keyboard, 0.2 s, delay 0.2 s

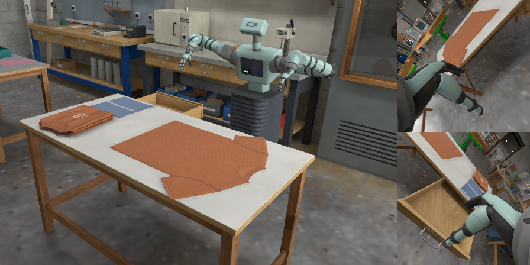R -73 569 2477, 0 100 0, -61 0 -79, 81, tips 13 -10 103, 18 89 104, 3 90 105. L 532 573 2019, 0 100 0, 61 0 79, 81, tips 13 10 103, 18 -89 104, 3 -90 105. Base. Camera 1575, 1 40 92, 100 -3 0

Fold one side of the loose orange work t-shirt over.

R> a1 f1 w3 L> a1 r1 w3 B 14 4 0.0
